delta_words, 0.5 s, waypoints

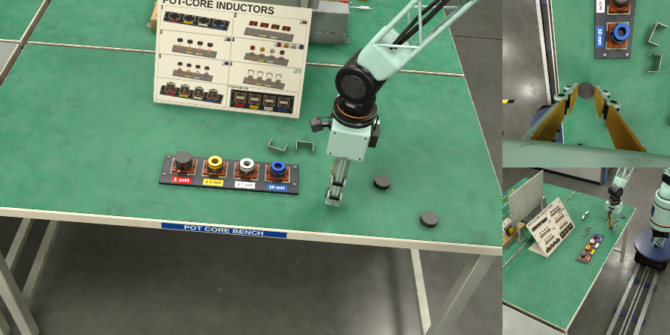R 246 1004 880, -1 100 0, 22 0 98, 40. Base. Camera 1065, 3 73 68, 100 -5 0

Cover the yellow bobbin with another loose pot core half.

R left 122 up 41 away 43 cw 35 close 14 B500500500
